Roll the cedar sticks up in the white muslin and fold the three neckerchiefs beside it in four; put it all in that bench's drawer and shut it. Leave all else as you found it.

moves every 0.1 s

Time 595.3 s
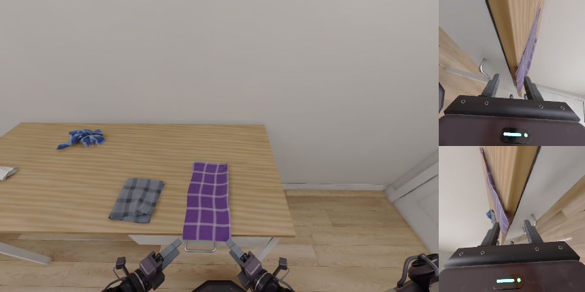C545 R509665290441534573522594473053e610601256 L465664290562534571522406526053e376583247 E500545

R496498508 L509499509e503504508
R496498509 L510498510e504504509
R496498510 L511498510
R496497510500499500495 L511499509500500501495
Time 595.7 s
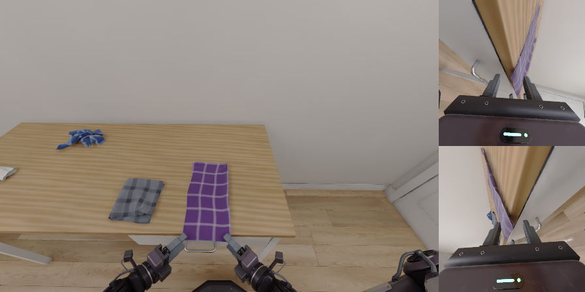C545 R507664294441534573522594473048e609601257 L469664294562534571522406526050e377585250 E500545

R496498508 L509498508
R497499506500500500495 L507497507500500500495
R499499503 L504499503
L501500500500500500496
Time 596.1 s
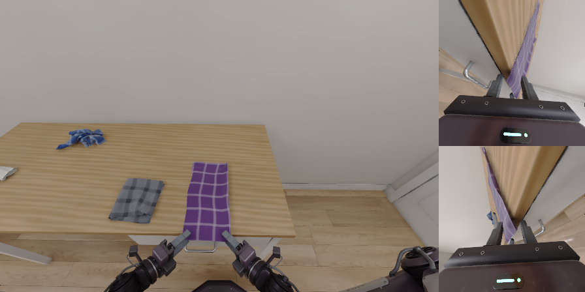C545 R506664297441534573522594473038e608601258 L472664297561534571522406526036e378586251 E500545

hold
hold
R500499499500500500495 L500500499500500500495
L500499499
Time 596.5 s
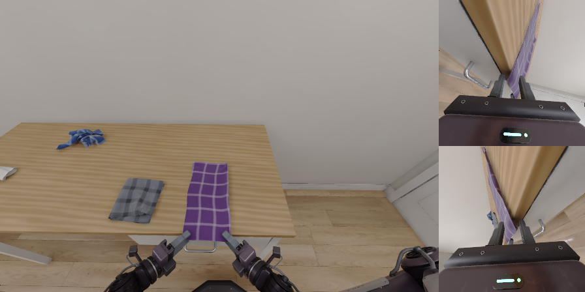C545 R506663297441534573522594473033e608600259 L472664298561534571522406526031e378586252 E500545

R500499499500500500495 L501499499500500500495
hold
R501500499500500500495 L500499499500500500496
hold
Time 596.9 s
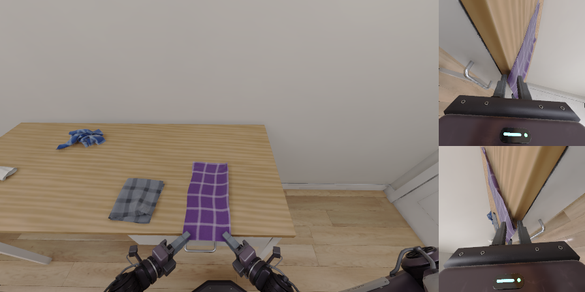C545 R506663297441535573522594473023e608600259 L472663297561534571522406526022e378586251 E500545

hold
R500499499 L501500499
R500499499501500500495 L501500499501500500495
L500499499
R500499499500500500495 L500499499500500500495
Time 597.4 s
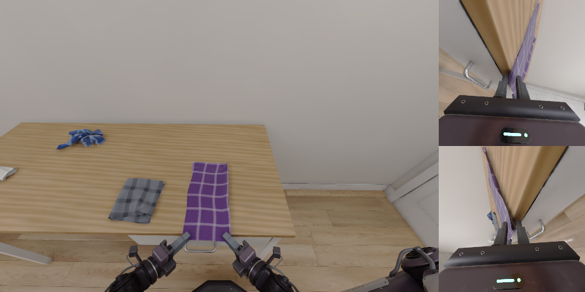C545 R506663297441534573522594474018e608601258 L472663297561534571522406526017e378586251 E500545

hold
R500499500500500500496 L500499499500500500497
hold
hold
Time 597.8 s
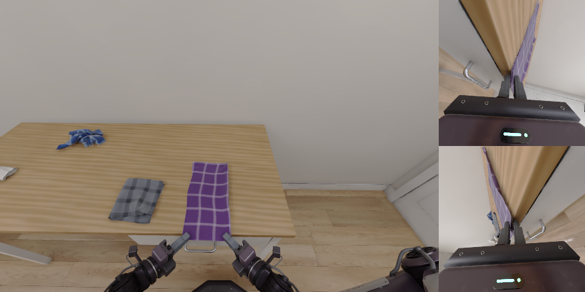C545 R506663297441534573522594474008e608600259 L472663297562534571522406526009e378586251 E500545

hold
hold
R501500499
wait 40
R500499499500500500497 L501500500500500500497
hold
L500499499
R501499499500500500505 L500499499500500500505
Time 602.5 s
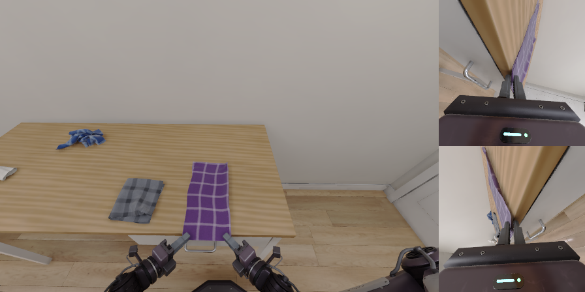C545 R506663297441534573522594473004e608600258 L472663298562534571522406526004e378586251 E500545

R501500499500500500497 L500500498500500501497
hold
L500500499
R500500499500500500505 L500500500500500500505
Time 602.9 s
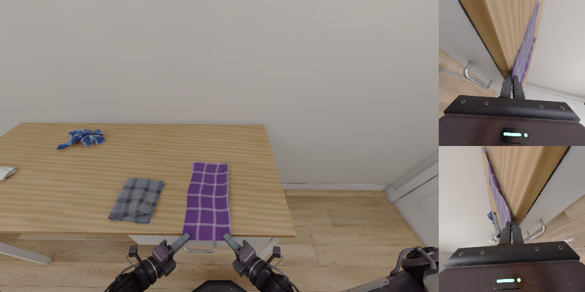C545 R506663297440534573522594474004e609600259 L472663297561534571523406526004e378586251 E500545

hold
L500500499500500500505
hold
hold
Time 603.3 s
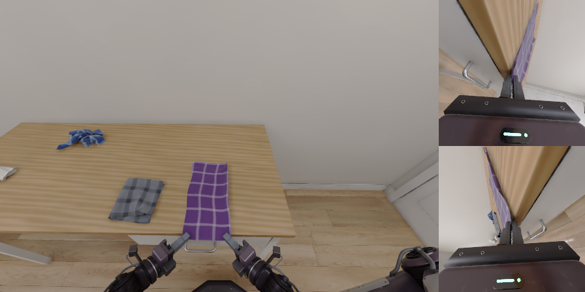C545 R505663297440534573521594474003e608600259 L472663298562534571522406525003e378586251 E500545

hold
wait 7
R501498500497500500500 L500498500497500500500
R501495501495500500500 L500494501495500500500
R500492502494500500500 L500491502494500500500
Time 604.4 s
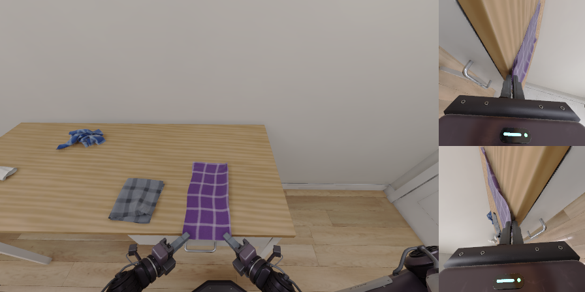C545 R506662297440537571521593470003e610599259 L472662298562537570522407529003e377584251 E500545

R500490504493500500500 L500489504493500500500
R501488505491500500500 L501487506491500500500
R500486508489500500500 L501485508490500501500
R500485512487500500500e511475511 L500484512488500500500
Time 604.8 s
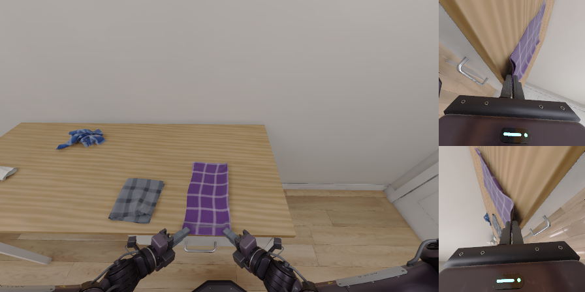C545 R506657300441546566521588458003e614592260 L472657301561546564523412541003e374575250 E500545

R500483516486500500500 L500484516485500500500
R500483518485500500500 L500483518484500500500
R499483517485499500500 L500482517485501500500
R499482516485499500500 L501482516485501500500
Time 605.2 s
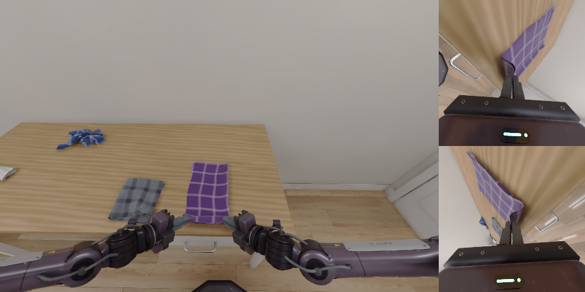C545 R505650308440559554521577440003e619580265 L472649308562559552522423560003e371566248 E500545

R500482516484500500500 L500483517484500501500
R501483517484500500500 L499482518484500501500
R501482519484499500500 L500481518484500500500
R500480520484499500500 L500480520484500500500
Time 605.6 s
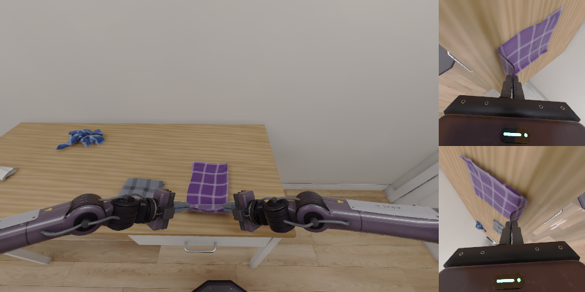C545 R505641316439569539521561424003e619571271 L472641317561570537523440576003e371562253 E500545

R500478522484500499500 L500478522485500501500
R500476523484500499500 L500476524485500501500e509493530
R500475524484500500500 L500475525484500500500e512491533
R500475525484500500500e484483523 L500474525484500500500
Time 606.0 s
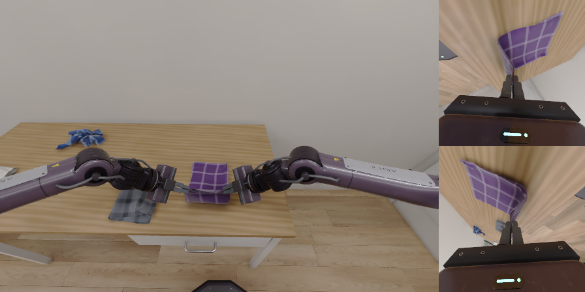C545 R505631327440577521521541411003e614564280 L472631328561577520523459588003e375560265 E500545

R500476525485500500500 L500476525485500501500
R500484526487500500500 L501484527487500501500
R500496527489500500500 L501495528489500500500
R500509527493500500500 L500508527493500500500
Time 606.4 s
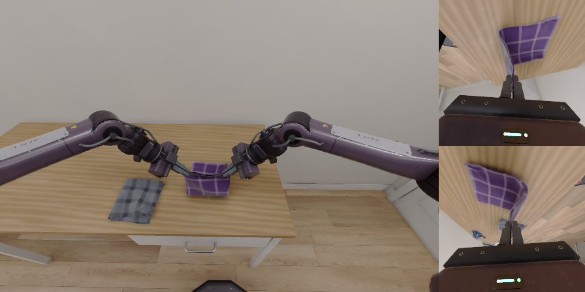C545 R505625339440580505521521405003e606559289 L472624340560580503523479595003e384557279 E500545

R500519524496500500500 L500519525496500500500
R500523521498500500500 L500523522498500500500
R500522522498500500500 L500523522498500500500
R500523522498500500500 L500523522498500500500
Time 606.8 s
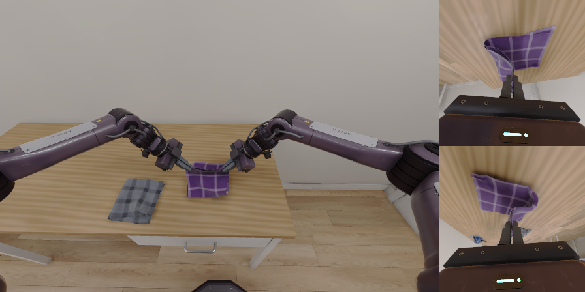C545 R505634350439580500521516404003e597562294 L472634351561580498523484596003e392560288 E500545

R500523522498501500500 L500522522498500500500
R500523522498501500500 L500523522498500501500
R501523522498500499500 L500523522498499501500
R501523522498500499500 L500523522498499500500
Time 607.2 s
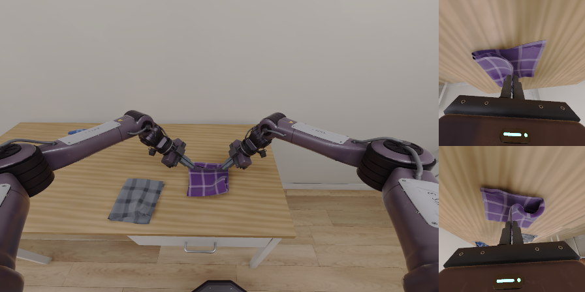C545 R505645360440580497521512403003e586566300 L472645361560580495524488596003e404564296 E500545

R500523522498500500500 L500523522498500500500
R500523521498500500500 L500523522498500500500
R500521520498501500500 L500521521498499501500e558510518
R500515516499501500500 L500515516499499501500e549510511
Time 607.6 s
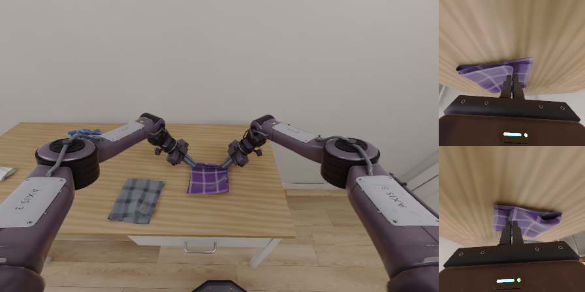C545 R505656370439579493521508403003e567570304 L472656371561579492524492597003e425568304 E500545

R501509510e460508501 L499508511e536512505
R501503503e476506499 L499503503
Re488504498
Re493502501
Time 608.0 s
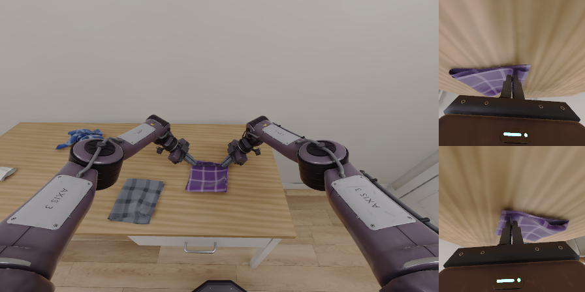C545 R505658374439579494521508403003e558572305 L472658375560579492523492597003e433570305 E500545

hold
hold
hold
hold
R501498495
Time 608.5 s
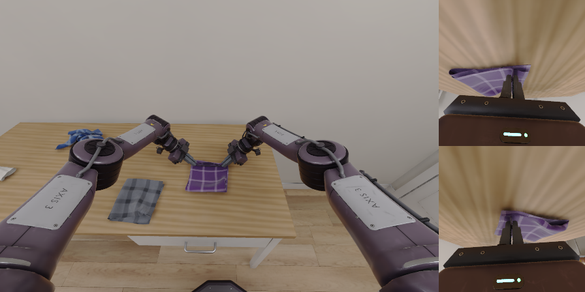C545 R505658374440579494521508402003e558572305 L472658375560579492523492597003e433570305 E500545

R501498494 L500498494
R502498494
R501498495499500500500
L501498496
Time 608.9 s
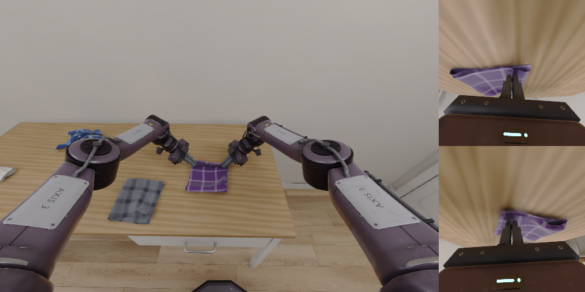C545 R505658373439579493520507402003e559571305 L472658375560579492523492597003e432570305 E500545

hold
hold
R501501499 L500502500
R502503502 L500504503
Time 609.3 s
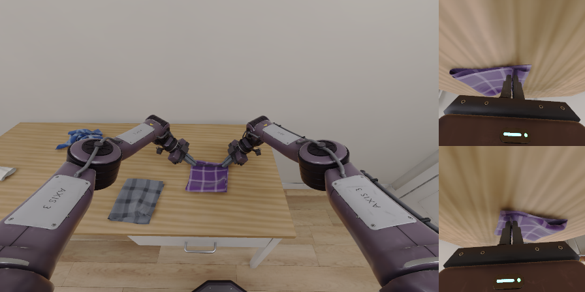C545 R505658373439579493521507402003e557572305 L472658375560579492523492597003e434571305 E500545

R502505503 L501504505
R502504503 L500503504
R502501500501500500500 L500501501
R501499498502500500510e503500500 L500500498501500500510e500504499
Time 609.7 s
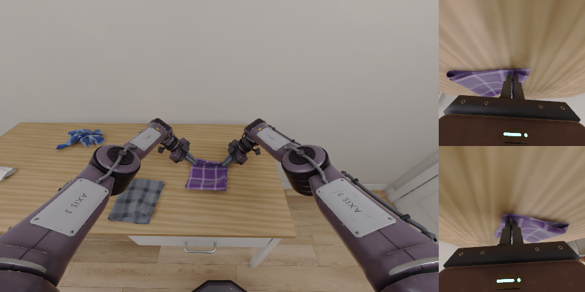C545 R506660376439579493521507402003e550575304 L472660378560579492523492597003e440575305 E500545

R501499498501500500505e504499501 L500500498501500500505e497501500
R502499499501500500506e500501500 L499500498501500501506e499502499
Re498502499 L499500498
R500499497501501500500 L500500498502499500509
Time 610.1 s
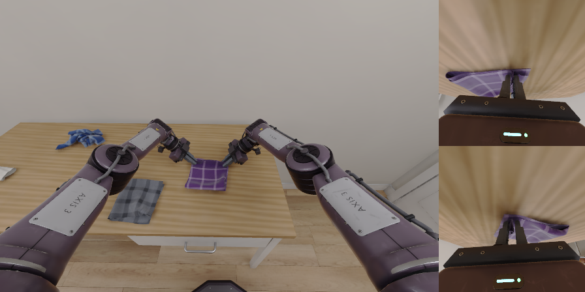C545 R506660377439579494521509403013e552574304 L472660379560580492524491597006e439575305 E500545

R500498497502501500500
R501497498502500500508 L499497497502500500508
L500497497
R501498497501500500503 L500498498501500500503
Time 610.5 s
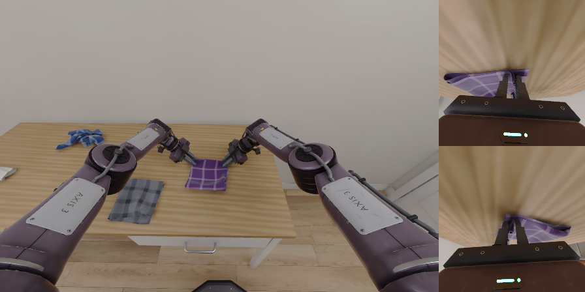C545 R506660377439579496521511403016e553574304 L471660380560580494524489597016e438574305 E500545

R501499498502500500500 L501499497502499500500
R501498498502500500503 L501498497502500500503
R501498497
R501498497501500500500 L500498497501500500500
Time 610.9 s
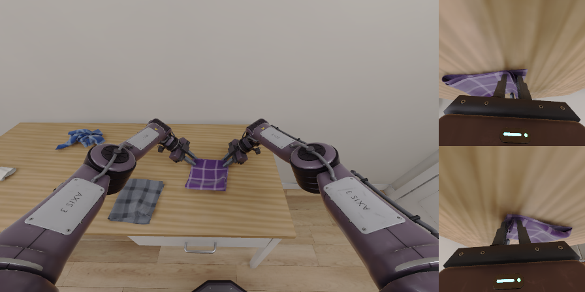C545 R506661378439579497521513403022e554573304 L472661380560580496524487596022e438574305 E500545

R501498497502500500500
R501498497
hold
R501499497500500500503 L500498497501500500503
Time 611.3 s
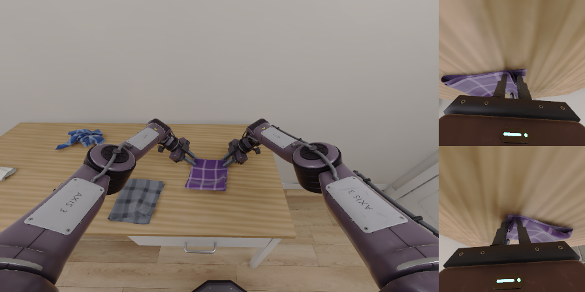C545 R506660378439580499521514403022e555573304 L471661381560580496524486596022e438574305 E500545

R501498499502500500500 L500498498502500500500
R501498500503501500500 L500498500504499500500
R502498501504501500500 L500497502505499500500
R502498502505500500500 L500497502505500500500
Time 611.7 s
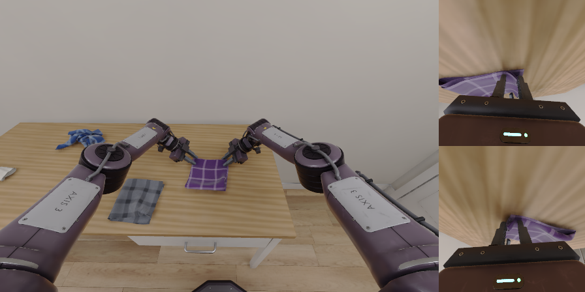C545 R506661380440580501520517404025e557573304 L471660382561580500523482596025e436573305 E500545

R501498503505500500500 L500498502505500500500
R502498503505500500500 L499498503505500500500
R504495501506500500500 L496494502505500500503
R507488501506500500504 L494489500506500500504
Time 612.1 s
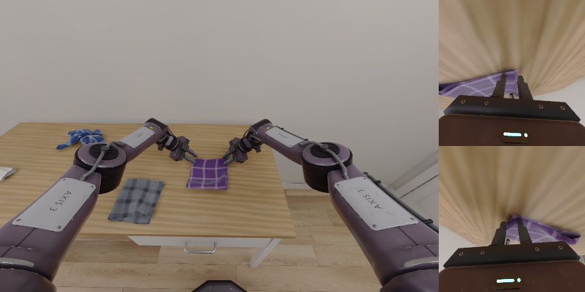C545 R507660382440579507521525405025e562572304 L471660385561579506523475594025e433572304 E500545

R511480500505500500500 L491481497505500500500
R513475496503500500505 L488475493504500501505
R516474490502501498500 L485473487502499502500
R517475485501502497500 L483474482500498503500
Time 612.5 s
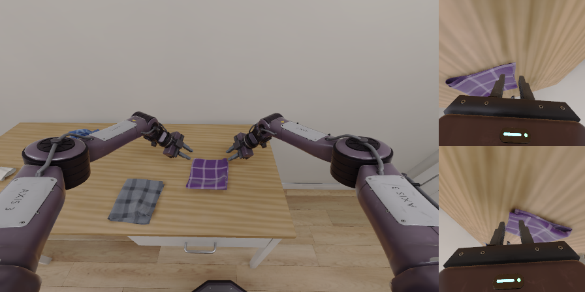C545 R513650382441580514520531407030e577567303 L465650383559580512523469592030e416565301 E500545

R519476478499503496500 L483476476499497504500
R519478472498504494500 L483478470498496506500
R519480471498504493500 L483480469498496507500
R517481474497504494500 L485481472498497506500
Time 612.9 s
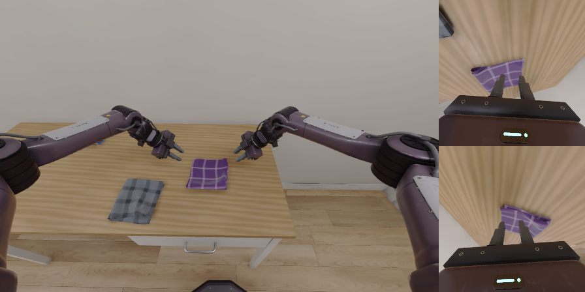C545 R521640371449585516517528406030e593560297 L457640372551585514520472594030e398558293 E500545

R513486481498503496500 L489486479498497504500
R508492488499501497500 L493491487498498502500
R504496494
R501499498499500500500 L500499498
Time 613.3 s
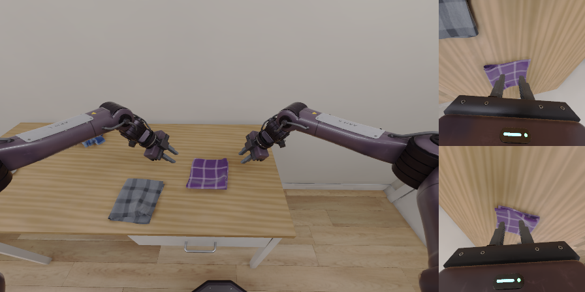C545 R525636366454587515516525405030e598557294 L453636367548587514518475595030e393555289 E500545

hold
hold
hold
hold
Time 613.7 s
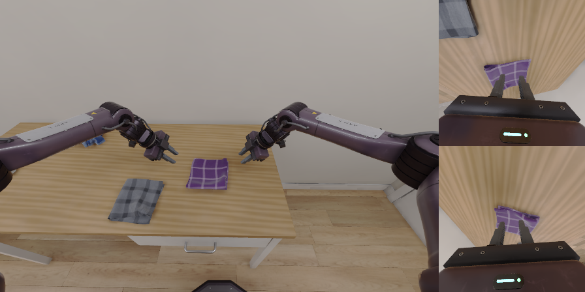C545 R525636366453587515516525404030e598557294 L453636366548587514518475595030e393555288 E500545

R500499500 L500499500
R500499501 L500499501
hold
R500500499 L501500499
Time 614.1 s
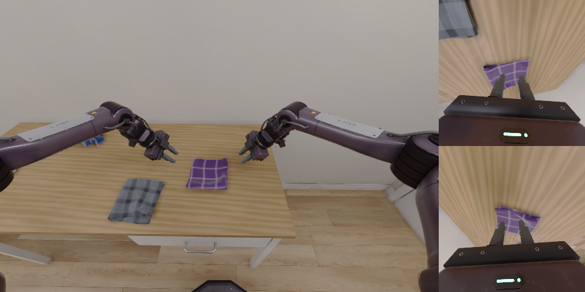C545 R525636366453587515516525404030e598557294 L453636367548587513518475595030e393555289 E500545

hold
hold
B500501500
L500499499 B500504500
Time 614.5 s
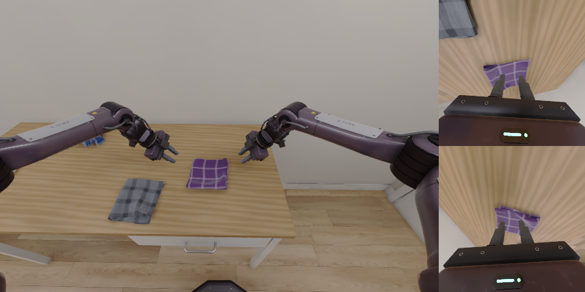C545 R524637366453587515516525404030e598558295 L453636367548587514518475595030e393555289 E500545

B501509500
B502515500
L498499499500500500500 B503521500
B503525499
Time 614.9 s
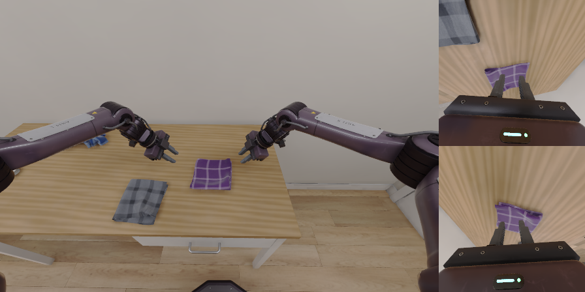C545 R524637366453587515516525404030e597558295 L453636367547587513518475595030e393555289 E500545

B503530499
B504534499
B505539499
B505543500
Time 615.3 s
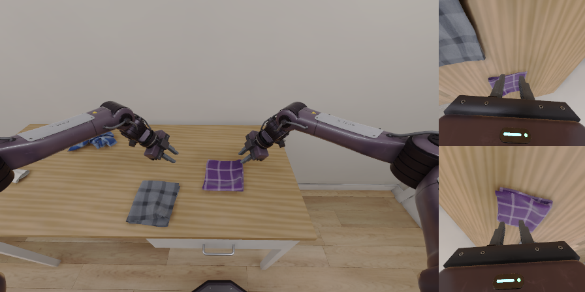C545 R524637366453587515516525404030e597558295 L453636367547587513518475595030e393555289 E500545

B505547500
B506550499
B507554499
B507556499
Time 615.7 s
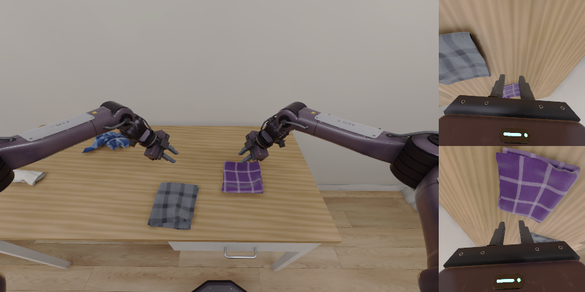C545 R524637366453587515516525404030e597558295 L453636367547587513518475595030e393555289 E500545

B507559499
B507561499
B508563499
B508565499
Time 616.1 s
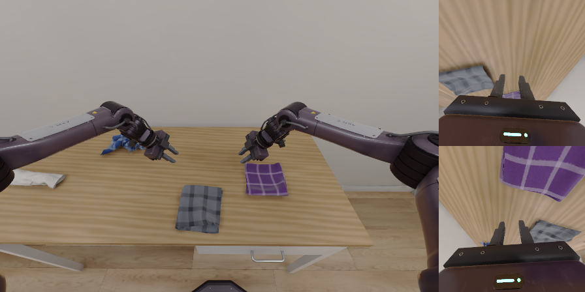C545 R524637366453587515516525404030e598558295 L453636367547587513518475595030e393555289 E500545

R500499499 B508566499
B508566499
B508566499
B508566498
